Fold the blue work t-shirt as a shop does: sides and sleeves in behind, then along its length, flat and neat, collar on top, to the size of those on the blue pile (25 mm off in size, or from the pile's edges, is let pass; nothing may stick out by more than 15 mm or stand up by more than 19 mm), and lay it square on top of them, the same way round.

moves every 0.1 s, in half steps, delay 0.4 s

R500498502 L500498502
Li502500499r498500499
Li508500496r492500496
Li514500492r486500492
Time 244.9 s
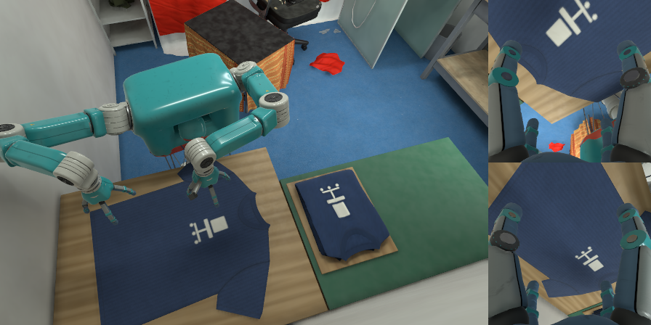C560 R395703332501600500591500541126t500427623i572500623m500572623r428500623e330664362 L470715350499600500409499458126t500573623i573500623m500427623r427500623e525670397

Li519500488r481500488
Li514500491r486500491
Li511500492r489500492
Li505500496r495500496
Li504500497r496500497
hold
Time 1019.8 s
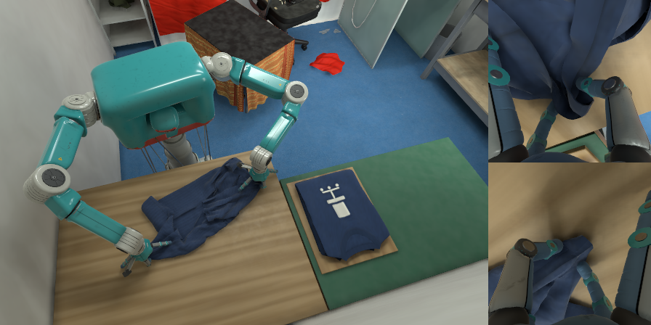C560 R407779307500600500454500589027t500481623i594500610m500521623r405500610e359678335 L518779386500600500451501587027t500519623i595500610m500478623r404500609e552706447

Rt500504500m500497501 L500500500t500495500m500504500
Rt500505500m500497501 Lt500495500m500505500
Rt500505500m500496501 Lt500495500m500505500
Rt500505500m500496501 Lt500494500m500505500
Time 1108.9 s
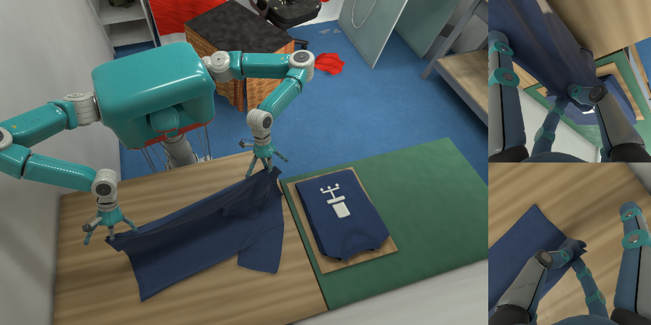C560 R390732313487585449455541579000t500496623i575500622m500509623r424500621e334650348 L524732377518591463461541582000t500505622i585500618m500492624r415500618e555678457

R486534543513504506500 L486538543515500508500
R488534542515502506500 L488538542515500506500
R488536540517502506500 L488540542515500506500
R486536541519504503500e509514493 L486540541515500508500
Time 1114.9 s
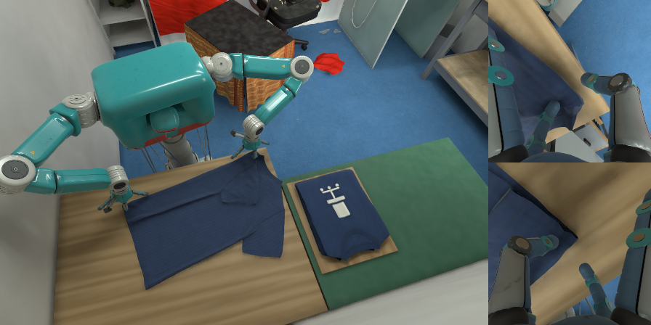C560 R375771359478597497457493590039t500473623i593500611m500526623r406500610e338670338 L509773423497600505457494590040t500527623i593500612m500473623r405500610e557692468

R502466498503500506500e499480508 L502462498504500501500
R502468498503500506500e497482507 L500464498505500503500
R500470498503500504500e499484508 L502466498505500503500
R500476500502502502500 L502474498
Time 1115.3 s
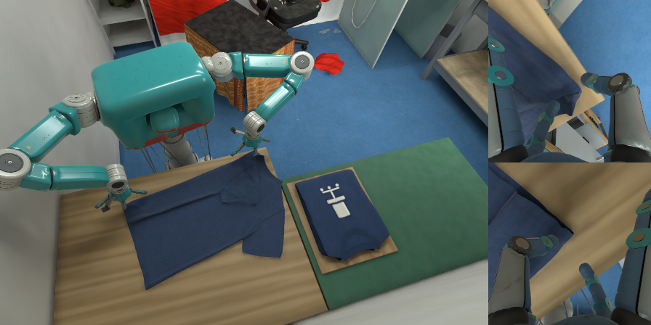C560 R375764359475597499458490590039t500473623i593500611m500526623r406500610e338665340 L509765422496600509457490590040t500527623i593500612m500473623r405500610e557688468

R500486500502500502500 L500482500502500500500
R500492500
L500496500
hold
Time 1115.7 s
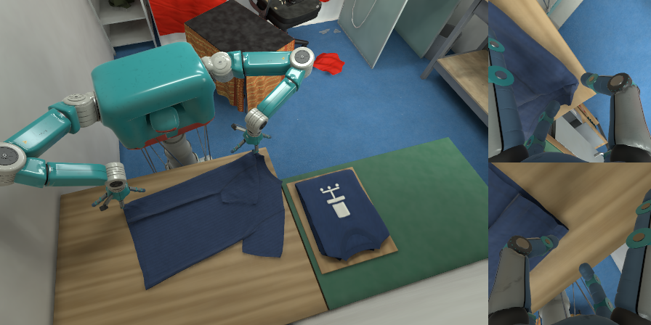C560 R376758358472596501459487590039t500473623i593500611m500526623r406500610e337660342 L510758421494599512458487590040t500527623i593500612m500473623r405500610e557684469

hold
R502498498 L502496498
R505496493 L503494491
R510492486500500498500 L506492483
R515488480 L509490476498498498500
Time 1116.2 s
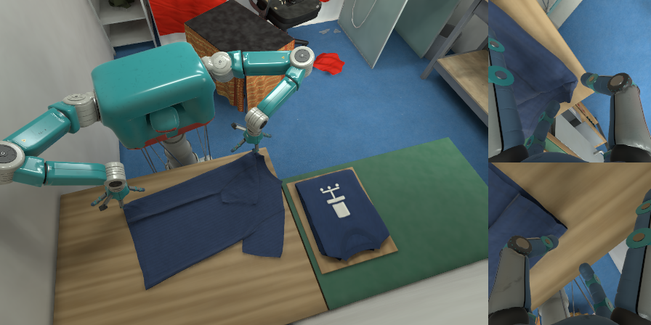C560 R376757358471596501459486590039t500473623i593500611m500526623r406500610e337659342 L510757421494599512458486589040t500527623i593500612m500473623r405500610e557683469

R522486470499498496500 L513488468
R529486463499498494500 L516486459498498498500
R534486455499498494500 L521484448497498496500
R539486450499496494500 L521484440495498497500
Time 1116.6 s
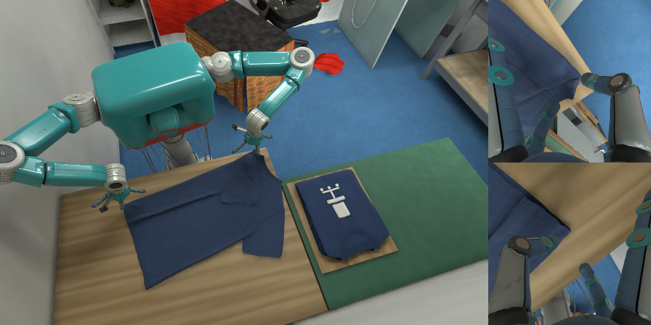C560 R378756355472596501459486590039t500473623i593500611m500526623r406500610e337659342 L511756418494599512457486589040t500527623i593500612m500473623r405500610e557683468

R543486447497496492500 L523486438495498497500e495498464
R543486449497496492500 L525488440e492496461
R543488449499496492500e523502494 L523490438495498497500
R543492449499496492500e527504494 L523492438
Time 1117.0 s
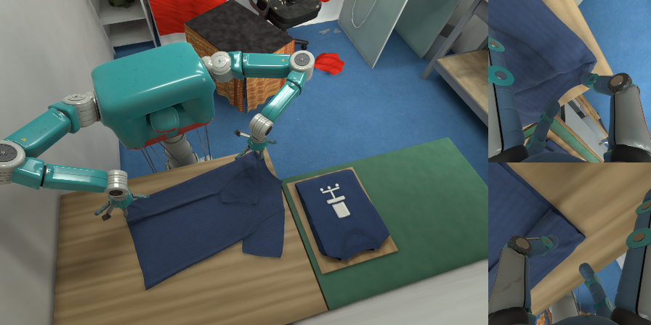C560 R384753346475597501456488589039t500473623i593500611m500526623r406500610e338659342 L515753408495599510456489589040t500527623i593500612m500473623r405500610e556683463

R543494449499496492500 L525494438495498497500
R543496449499496494500 L523494438495498497500
R545498449499496494500 L523496438495496497500
R545502449501496492500 L523498438496496499500
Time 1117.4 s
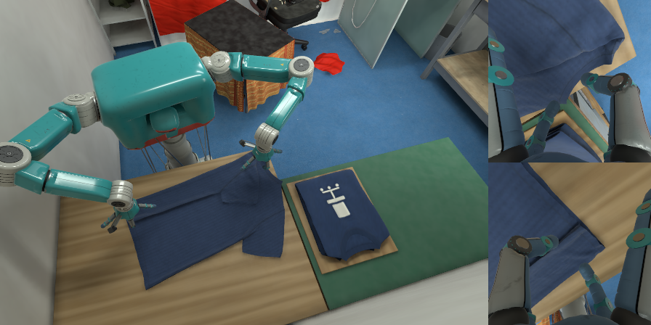C560 R394751335481598499453492588039t500473623i593500611m500526623r406500610e342659341 L520751394497600507454492588040t500527623i593500612m500473623r405500610e555683454

R545502449501496492500 L523502438496496499500
R545504451501494492500 L523504438498496498500
R545506453499494492500 L523506440498496498500
R547510452499496492500 L523508440496496499500
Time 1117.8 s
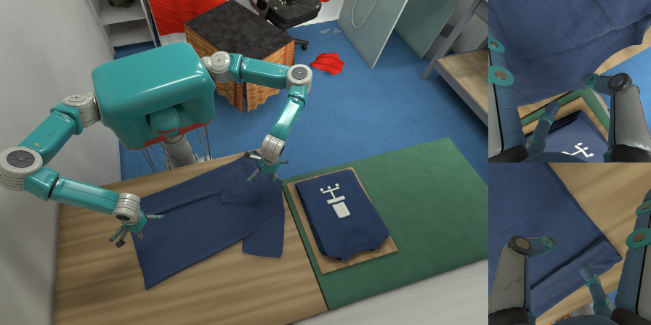C560 R405751323486599499450494587039t500473623i593500611m500526623r406500610e349663339 L526751380498600505452495587040t500527623i593500612m500473623r405500610e552685446

R547512452501496492500 L523512440495496497500
R546512455501494494500 L521512440495496497500
R540512460499496494500 L518512447496496499500
R535510466499496494500 L517512455498496498500
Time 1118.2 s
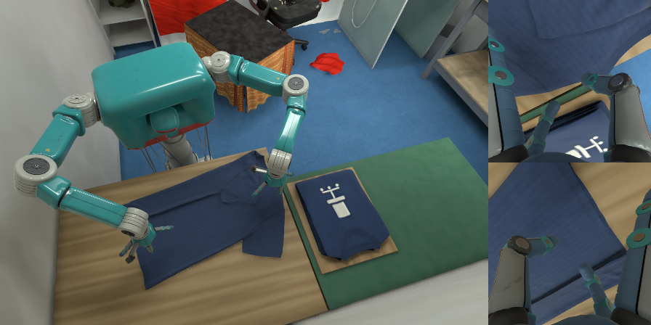C560 R415753312492600499447497585039t500473623i593500611m500526623r406500610e356669337 L531752366498600503449496586040t500527623i593500612m500473623r405500610e548688436

R528508473499496494500 L515510463498496498500
R521508481 L510506472
R514504486500500498500 L506504483
R509500493500500498500 L502500490
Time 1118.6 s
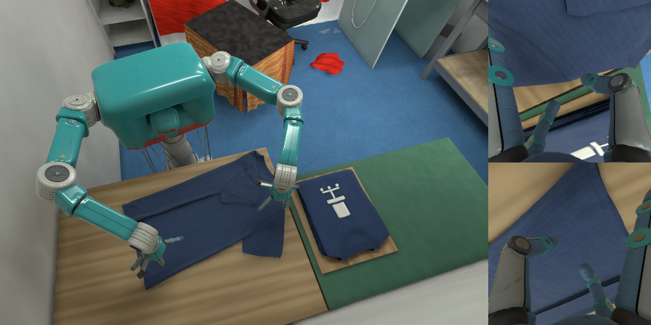C560 R425756302497600500444498583039t500473623i593500611m500526623r406500610e366677336 L536756354499600501446499584040t500527623i593500612m500473623r405500610e542692426

L501498496
hold
hold
B501500499
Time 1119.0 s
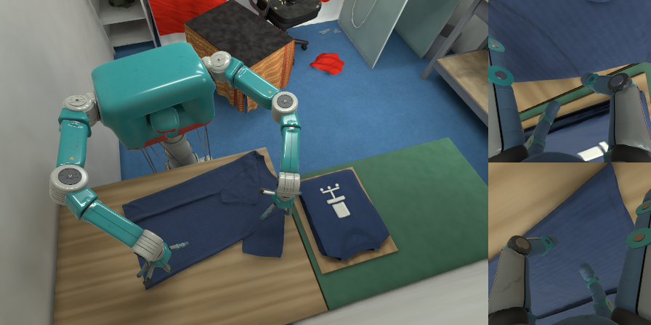C560 R429758298499600500443499582039t500473623i593500611m500526623r406500610e372682337 L538758348500600501445499584040t500527623i593500612m500473623r405500610e538694420

B510500491
R500498500 B524500477
R499504494 L499502494500500500500 B537499464
B543498457
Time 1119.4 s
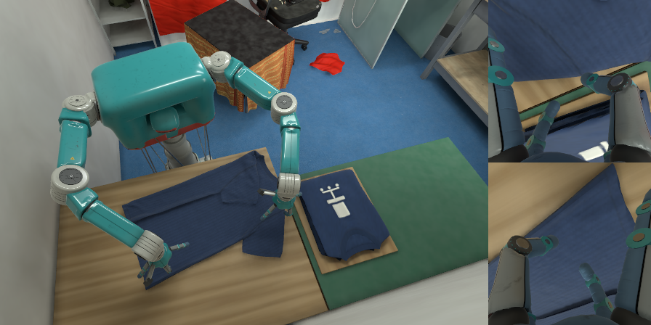C560 R430758298500600500443500582039t500473623i593500611m500526623r406500610e372682337 L538758348500600500445500584040t500527623i593500612m500473623r405500610e537694419

R498498498 B540497461
B529496479
R503492508 L501494508 B514494502
R503492510
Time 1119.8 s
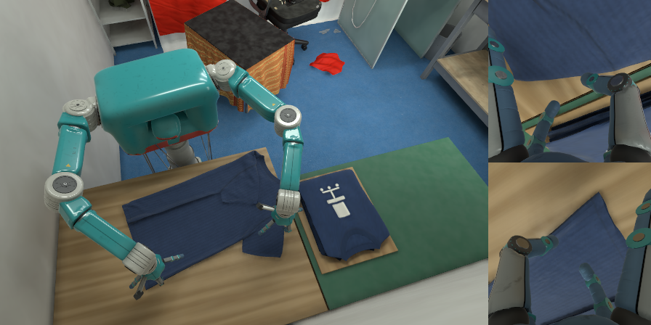C560 R423758286500600500449500586039t500473623i593500611m500526623r406500610e370682330 L535758327500600500452500588040t500527623i593500612m500473623r405500610e539694404

hold
hold
hold
hold
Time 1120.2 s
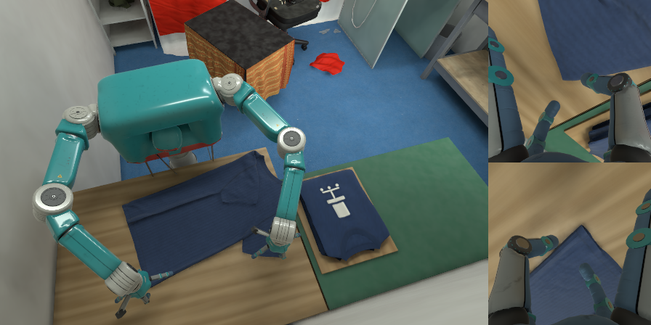C560 R418759276500600500455500589039t500473623i593500611m500526623r406500610e365682323 L532758311500600501457500590040t500527623i593500612m500473623r405500610e540694381

hold
hold
hold
hold
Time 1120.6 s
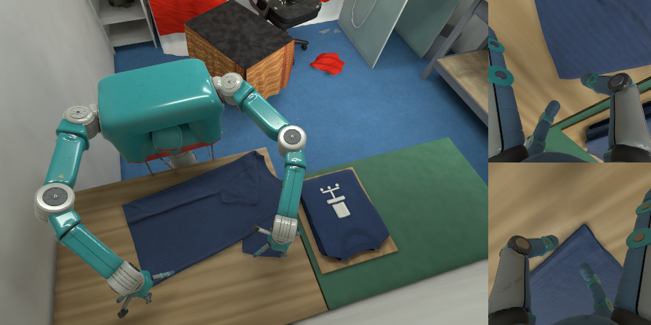C560 R418759276500600500455500589039t500473623i593500611m500526623r406500610e366682323 L532758311500600500457500590040t500527623i593500612m500473623r405500610e541694382

R497500505t500503500m500497500r498500498 L498500502t500497500m500503500r498500498 B500500500
R495502507t500508497i502500498m500489496r499500499 L498504502t500492498i503500497m500512496r499500499
R491508509t500503500i503500497m500498500r498500498 L498512500500502500500t500498500i504500497m500503500r498500498
R490514514t500508497i502500498m500488496r499500499 L498516498t500492497i503500498m500513495r499500499
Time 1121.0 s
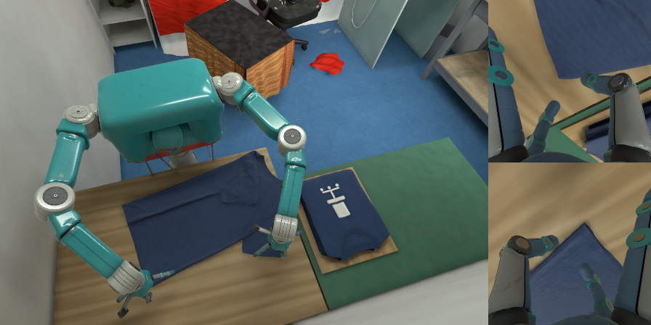C560 R418758276500600500455500589039t500473623i593500611m500526623r406500610e366682323 L532758311500600500457500590040t500527623i593500612m500473623r405500610e541694382

R488520516t500516492i501500500m500478488r501500501 L496520499500502500500t500502501i502500498m500497502r497500497
R486524516t500497502i502500498m500503502r497500497 L496524499500504500500i503500497
R488526516500502500500t500492504i503500497r497500497 L498528498t500504502i502500498
R490526514i504500497m500515507 L498528498500502500500r498500498
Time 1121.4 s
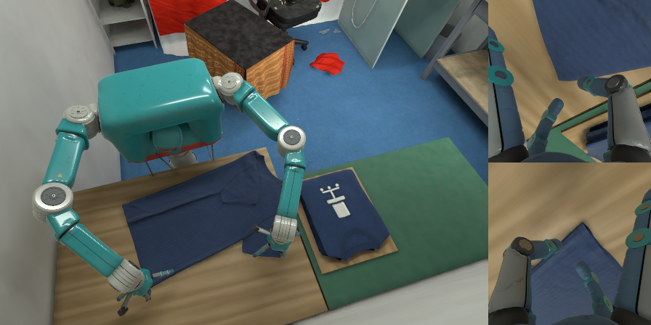C560 R417760278500600500454500589028t500479622i592500612m500521621r406500611e365682323 L532760311500600500458500591028t500522622i593500611m500480622r406500610e541695382

R492526511r497500497 L496526499498504500500
R493526509 L496524499m500499500
R495526507 L498526498500502500500
R497528505 L498526498500504500500
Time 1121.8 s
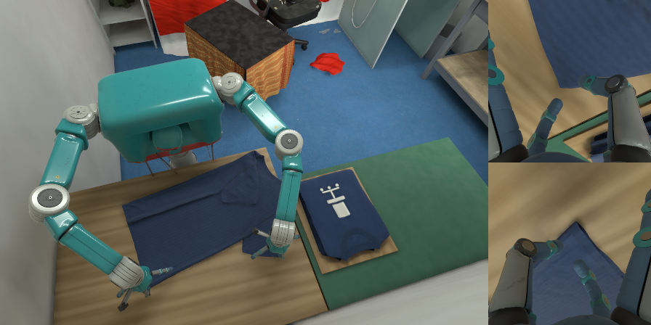C560 R414766281500600500455500589026t500479623i594500610m500518622r407500611e361684322 L531767310500600500459499591031t500523623i596500609m500478623r406500611e539699381

R497526505 L496522499r498500498
R499520504 L496518499500502498500
R499514504 L498512500500502498500
R500508502 L498506500r498500498
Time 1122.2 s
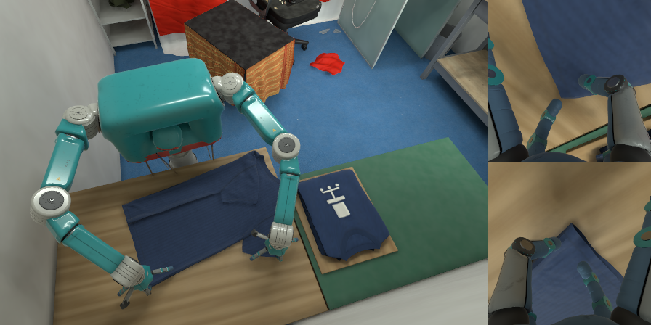C560 R413773282500600500455500590032t500477623i596500608m500523623r407500611e361687322 L530773310500600500462500592033t500523623i596500609m500477623r407500611e537702380

L500502502
Lr498500498
R498496500 Lr496500496
L498496500
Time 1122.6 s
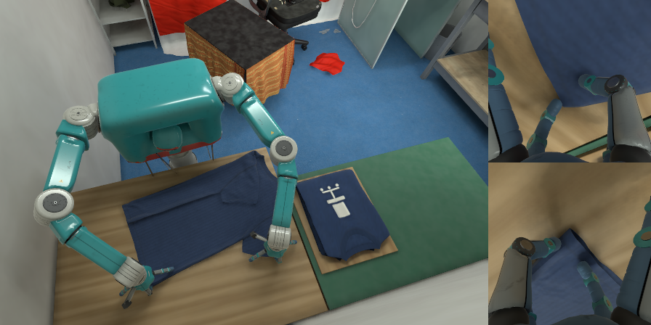C560 R412777283500600500456500590032t500477623i596500609m500523623r407500611e361690322 L530777309500600500463500593033t500523623i596500609m500477623r407500612e535705379

hold
hold
hold
L498496502
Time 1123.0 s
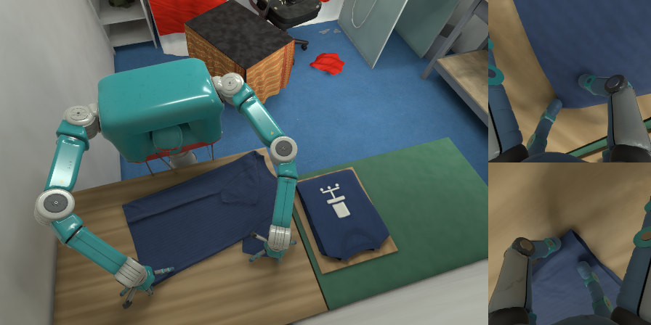C560 R413778283500600500455500590032t500477623i596500609m500523623r407500611e361690322 L530778309500600500463500593033t500523623i596500609m500477623r408500612e535705379

hold
hold
R500498502
R500502502 L500500502
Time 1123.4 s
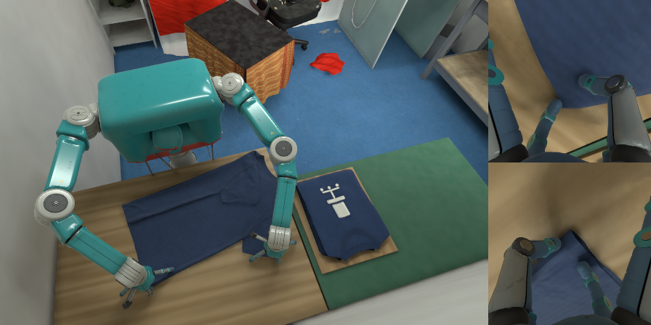C560 R413778283500600500455500590032t500477623i596500609m500523623r407500611e361690322 L530778309500600500463500593033t500523623i596500609m500477623r408500612e534705379

R500506502 L500506502500500502500
R498506502 L500506502
R498504502 L500502500
R498502502 L498502500
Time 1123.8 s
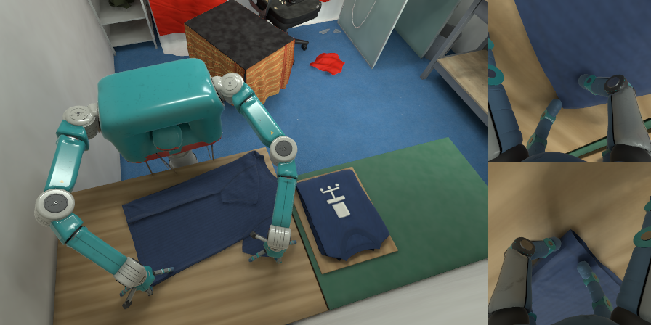C560 R413778283500600500455500590032t500477623i596500609m500523623r407500611e361690322 L530778309500600500463500593033t500523623i596500609m500477623r408500612e535705379

R500502502 L498502502
R500502500 L500502502
Rm500502501
hold
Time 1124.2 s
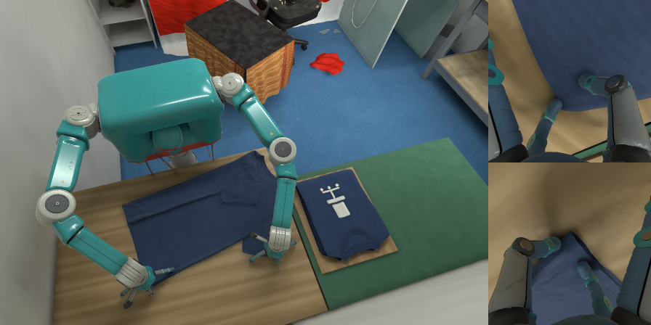C560 R413779283500600500455500590032t500477623i596500609m500522623r407500611e362691322 L530779309499600500463500593033t500523623i596500609m500477623r408500612e534706379

hold
Rt500505500m500496501 Lt500496500m500505500
hold
Rt500505500 L500502500t500496500m500505500
Rt500505500m500495500 L500502500t500496501m500506500
R500504500500500498500t500505500m500495500 Lt500496501m500506500
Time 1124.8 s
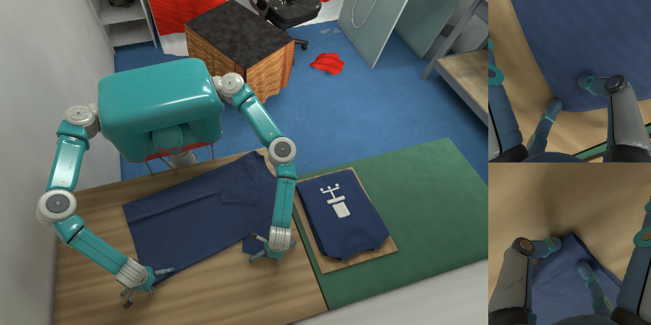C560 R413779283500600500456500590032t500477623i596500609m500523623r407500611e362692322 L530779309499600500463500593032t500523623i596500609m500477623r408500612e534706379

R500502500t500505500m500495500 Lt500496501m500506500
Rt500505500m500496501 Lt500495500m500506500
Rt500505500m500496501 Lt500495500m500506500
Rt500506499m500496500 L502502500t500495500m500506500
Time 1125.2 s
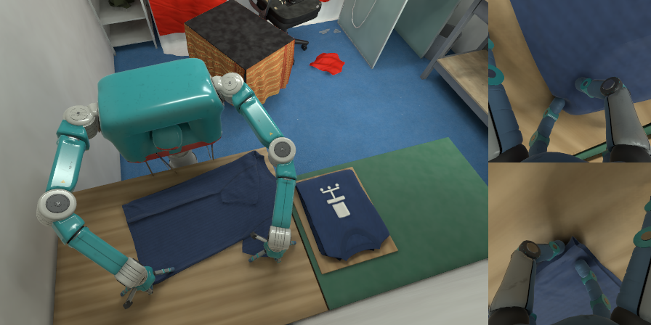C560 R413779283500600500456500590018t500485623i596500609m500517623r407500611e362692322 L530779309499600500463500593019t500517623i596500609m500484624r408500612e534706379

Rt500506500m500495500 Lt500495500m500507499
Rt500505500m500495500 Lt500495500m500507499
Rt500505500m500499500 Lt500495500m500508501
Rt500506499 Lt500499500m500508501
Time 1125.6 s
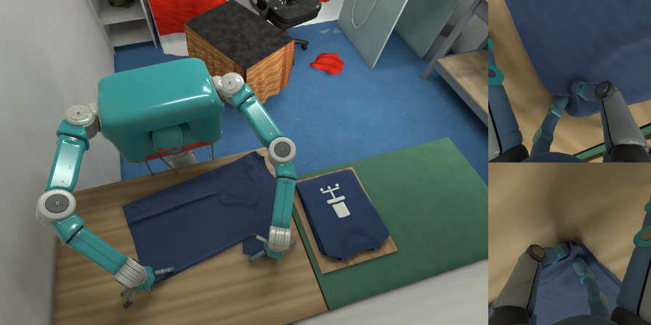C560 R413779283500600500456500590010t500490624i596500609m500513623r407500611e362692322 L530779309499600500463500593008t500512623i596500609m500490624r408500612e534706379

R498502502t500507499m500501499 L500502502t500497499m500509499
R498502502t500507495m500490495r497500497 Lt500483490i498500502m500524484r497500498
Rt500519486i497500503m500472482r499500499 Lt500471479i495500504m500538464r499500500
Rt500528474i495500504m500459464r502500501 L501502504t500465469m500545447r503500502
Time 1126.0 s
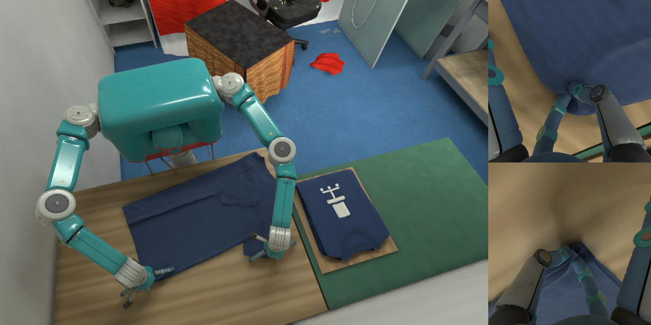C560 R413779283500600500456500590004t500494624i596500609m500511624r407500611e361692322 L530779309499600500463500593001t500509625i596500609m500494626r408500612e534706379

Rt500531471i495500504m500458459r504500503 Lt500466470i495500504r506500505
R500502502i495500504m500459459r504500503 Li495500504m500545448r506500504
Ri495500504r503500502 Li495500504r503500502
Ri495500504 Li494500504r502500501
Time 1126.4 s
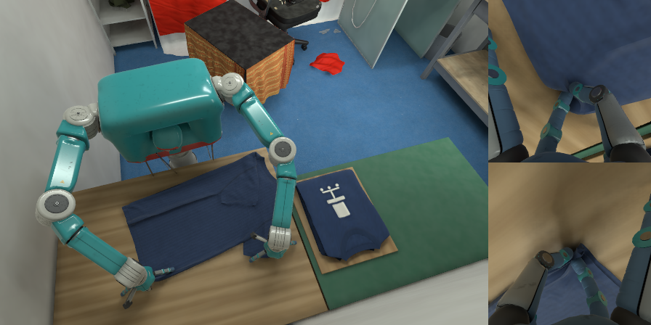C560 R413779283501600500456500590001t500497623i595500610m500511623r408500612e361692322 L530779309500600500463500593000t500508624i593500611m500496626r407500611e534706379

Ri494500504 Lt500468472i494500504r504500503
Rr499500499 Li494500504r505500503
Lt500472475i494500503r504500502
R500504502i496500502 Li497500502r501500500
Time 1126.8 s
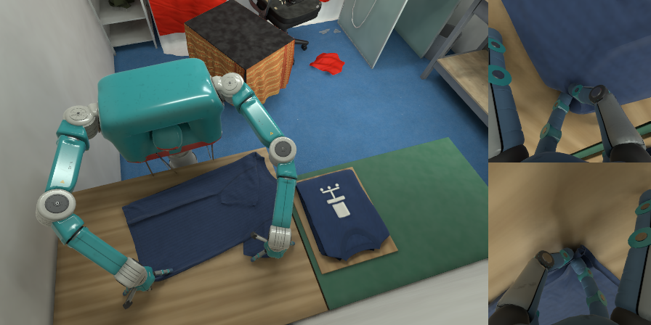C560 R413779283500600500456500590000t500497623i589500615m500511623r416500618e361692322 L530779309500600500463500593000t500507623i588500615m500496626r414500617e534706379

Ri496500502 Li498500501r501500500
R498502502i496500502 Li498500501r503500501
Ri496500502 Li499500500r504500502
Ri496500502 Li499500500r504500502
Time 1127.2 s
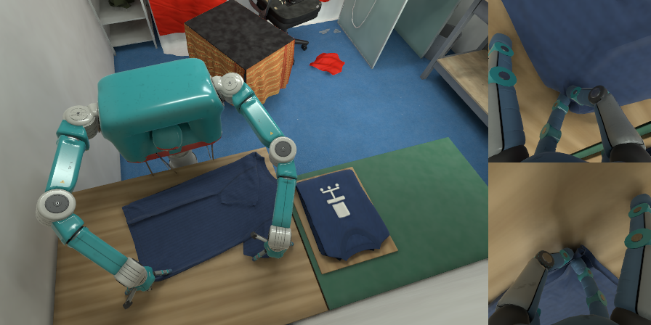C560 R413779283500600500456500590000t500497623i583500618m500511623r419500620e361692322 L530779309500600500463500593000t500504621i580500620m500495627r419500620e534706379

Li498500501r504500502
Ri497500501 Li497500501
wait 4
R498500502 L498500502
R498498502502500502500 L498498502500502498500
R498496502 L498488502
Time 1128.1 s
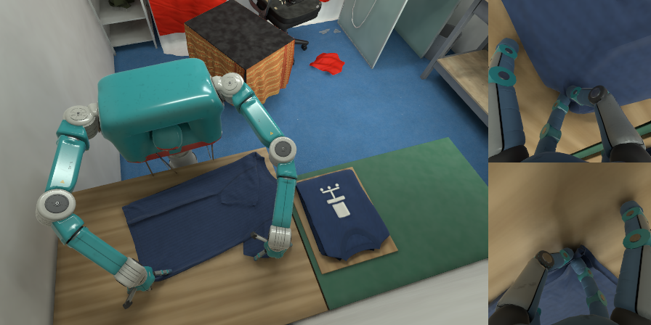C560 R413779283501600500456500590000t500497623i575500622m500511623r419500620e361692322 L530779309500600500463500593000t500504621i576500622m500495627r425500622e534706379

R498492502 L499476504
R499484504498500500500 L497462509m500547447
R499480506 L496454513
R497480507 L492450517
R495480509498500498500 L489448522
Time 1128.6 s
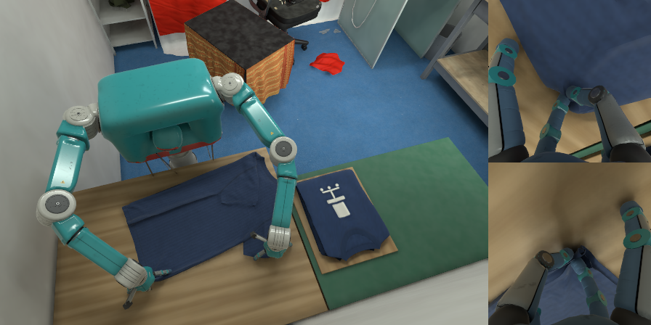C560 R412779283500600501456499590000t500497623i575500622m500511623r419500620e362692322 L530778309500600500464500593000t500504621i576500622m500495627r425500622e535705379

R496478511 L488448526498498498500
R494478513498500498500 L487448532
R494480515498500498500 L483450537498498498500
R492482515498500498500 L480456541498498498500
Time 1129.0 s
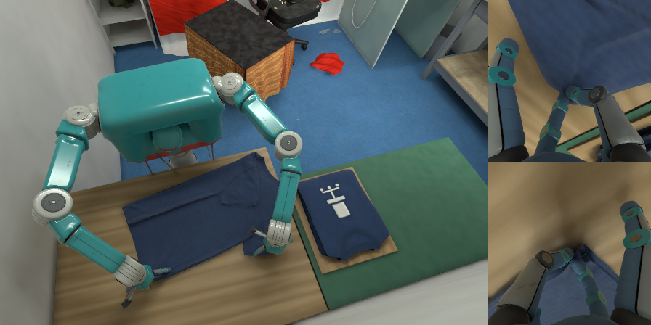C560 R412776284500600500456500590000t500497623i575500622m500511623r419500620e360689322 L529769311500600500464501593000t500503621i576500622m500495627r425500622e539700382

R492482517496500499500 L479458546496500499500
R491482518496500499500 L477460548496500501500
R491484520495500497500 L475462552496498501500
R489486520495500497500 L474466554496498499500
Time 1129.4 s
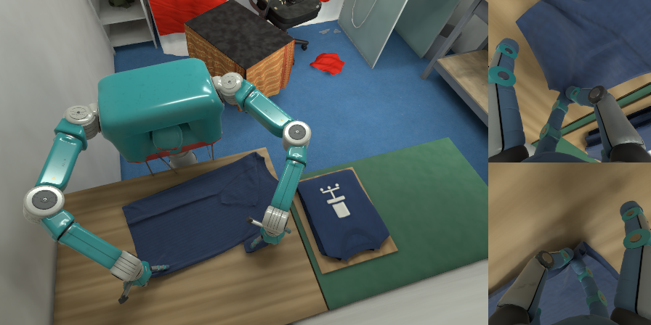C560 R411772286501600498456502590000t500497623i575500622m500511623r419500620e356685322 L526758318502600498463503593000t500503621i576500622m500495627r425500622e546693387

R489488522496500499500 L472472559495498497500
R489488522496500499500 L473476561496498499500
R489490522495500497500 L474480556496498499500
R491492522495500497500 L475484552
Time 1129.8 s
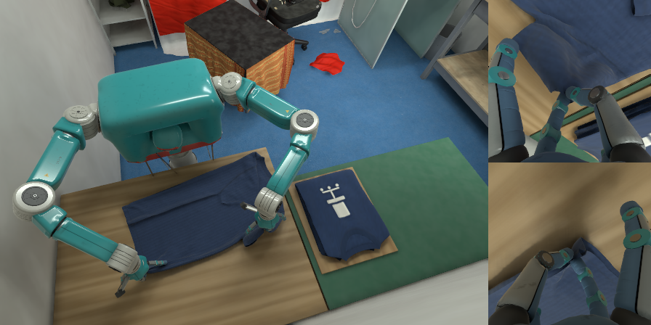C560 R409769289503600495456506589000t500497623i575500622m500511623r419500620e352680323 L521750328503600494462506592000t500503621i576500622m500495627r425500622e552687394

R492494517 L478488544498498498500
R494494513498500498500 L485492535
R495494509 L489494524498500500500
R497496507498500500500 L492496515
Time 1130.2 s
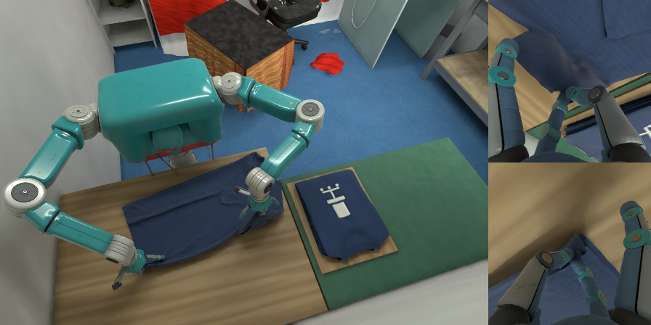C560 R407767294505599491456510589000t500497623i575500622m500511623r419500620e346676324 L514745341505599490461511592000t500503621i576500622m500495627r425500622e557683403

hold
hold
hold
hold
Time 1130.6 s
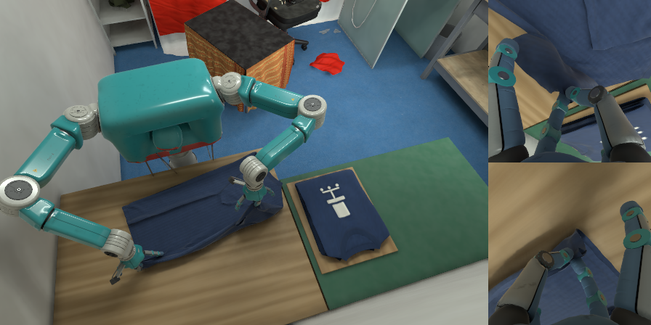C560 R406766296506599489456512589000t500497623i575500622m500511623r419500620e345675325 L511743347506599489461513591000t500503621i576500622m500495627r425500622e559682405

hold
L500498502
hold
hold
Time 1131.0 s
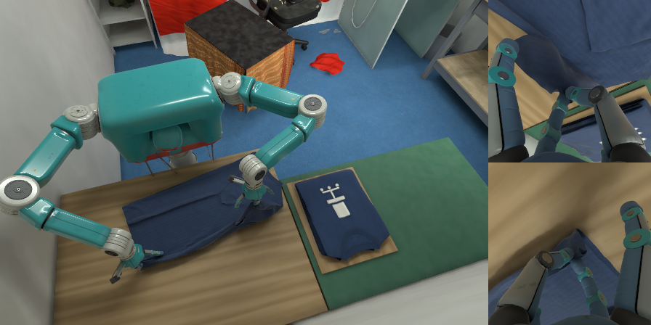C560 R406766297505599489456512589000t500497623i575500622m500511623r419500620e345674325 L511743348505599489461513591000t500503621i576500622m500495627r425500622e559682405

hold
hold
hold
hold
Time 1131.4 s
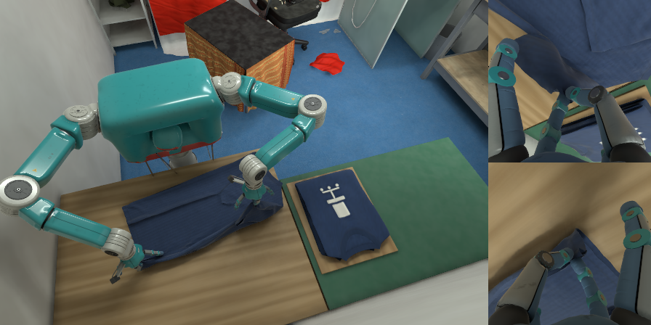C560 R406766297505599489456512589000t500497623i575500622m500511623r419500620e345674325 L511744348505599489461513591000t500503621i576500622m500495627r425500622e559682405

hold
hold
hold
hold
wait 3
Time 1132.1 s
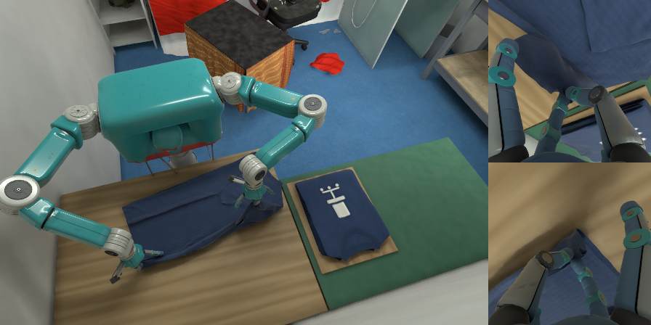C560 R406766297505599489456512589000t500497623i575500622m500511623r419500620e345674325 L511744348505599489461513591000t500503621i576500622m500495627r425500622e559682405

hold
R500498498 B499500500
R501498494 B496500500
R503496491 B494500500
R504494487 B492500500
R505496481 B490500500
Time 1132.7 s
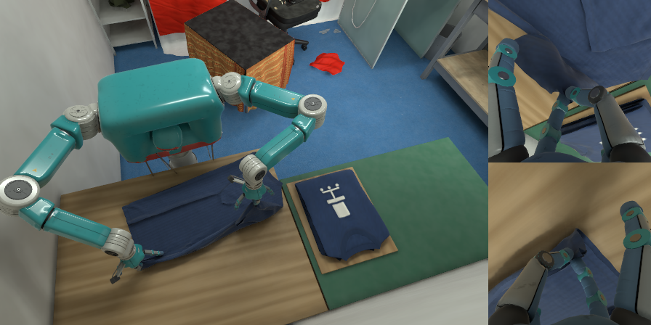C560 R406766297505599489456512589000t500497623i575500622m500511623r419500620e345674325 L511744348505599489461513591000t500503621i576500622m500495627r425500622e559682405

R507498479 B489500500
R507498477 B487500500
R509496476 B486500500
R508496474 B485500500
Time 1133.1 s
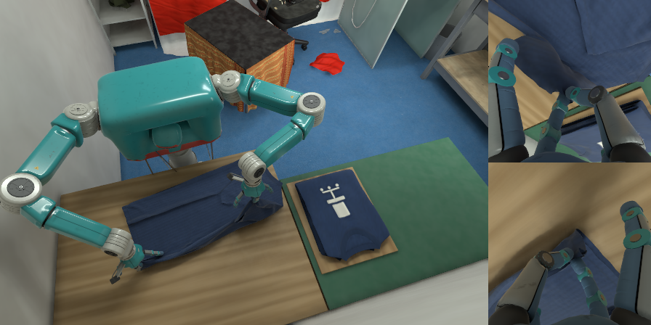C560 R406766296505599489456512589000t500497623i575500622m500511623r419500620e345675327 L510744351505599489461513591000t500503621i576500622m500495627r425500622e558682407

R508496473 B484500500
R508498473 B485500500
R508496474 B485500500
R508498474 L500498502 B486500501
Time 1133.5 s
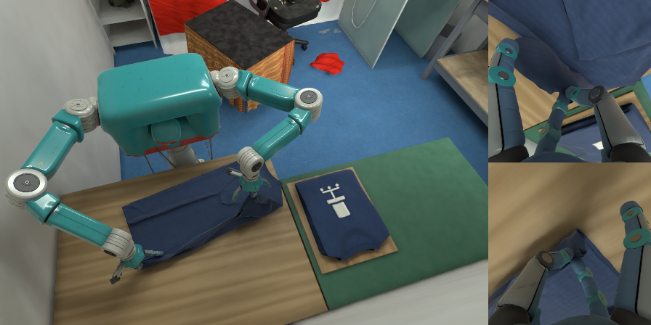C560 R406766296505599489456512589000t500497623i575500622m500511623r419500620e346677331 L508743356505599489461513591000t500503621i576500622m500495627r425500622e556682413

R507496479 B487500501
R505496479 B488500501
R506498483 B490500501
R506498487 B493500501
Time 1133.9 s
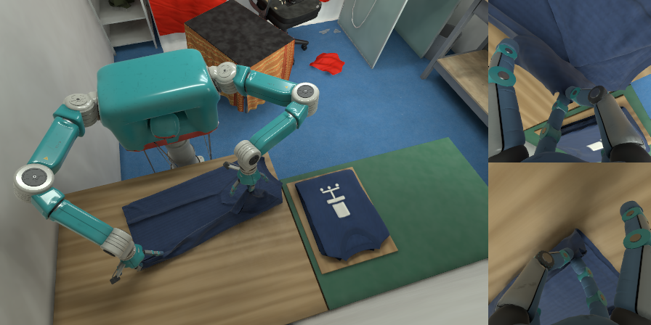C560 R406766297505599489456512589000t500497623i575500622m500511623r419500620e347680337 L506744363505599489461513591000t500503621i576500622m500495627r425500622e554682419

R505496491 B495500501
R501496496 B496500501
R500496500
hold
